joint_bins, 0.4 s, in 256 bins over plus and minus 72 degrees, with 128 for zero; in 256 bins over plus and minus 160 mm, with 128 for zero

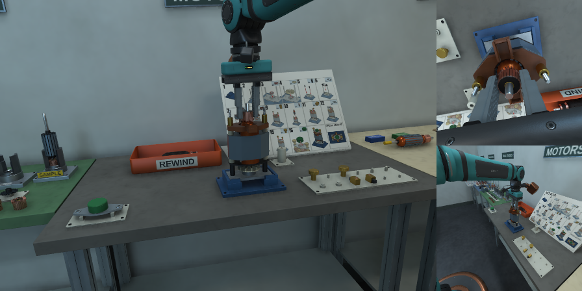R joints 0 3 95 0 82 18, 690 0 192, 0 0 -100, 31 95 0, 28. Base. Camera 110 379 313, 86 -43 -28, -47 -88 -6

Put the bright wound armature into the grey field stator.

128 128 130 128 126 128 0 128 128 128
